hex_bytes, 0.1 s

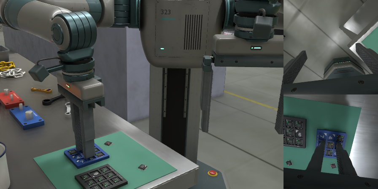R -124 357 630, 2 100 2, -58 -1 82, 28. L 190 261 548, 0 100 0, -100 0 5, 128. Camera 377, 0 34 94, 100 0 0

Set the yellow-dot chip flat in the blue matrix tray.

7FD805744800800800C81800800800800800800000
